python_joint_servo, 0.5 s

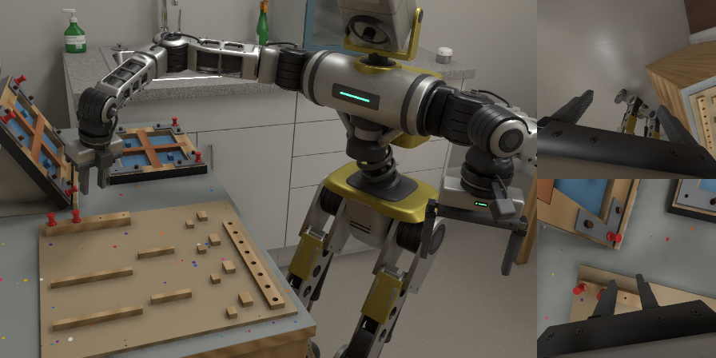R joints 98 54 -108 79 -96 86 115, 505 -405 90, -1 -24 -97, -100 0 1, 33. L joints 97 85 -79 120 -80 106 -119, 330 369 204, 0 0 -100, 42 -91 0, 110. Torso joints 369. Base. Camera 1069 597 671, -68 -58 -45, -67 74 6
right.servo_j([1.711, 0.940, -1.890, 1.383, -1.672, 1.496, 2.015])
right.gripper.move(0.033)
left.servo_j([1.696, 1.482, -1.375, 2.090, -1.399, 1.843, -2.072])
left.gripper.move(0.110)
torso.move(0.369)
base.move(0.000, 0.000, 0.000)

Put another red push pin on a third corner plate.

right.servo_j([1.661, 0.709, -1.863, 1.084, -1.661, 1.484, 1.897])
left.servo_j([1.696, 1.482, -1.375, 2.090, -1.397, 1.844, -2.072])
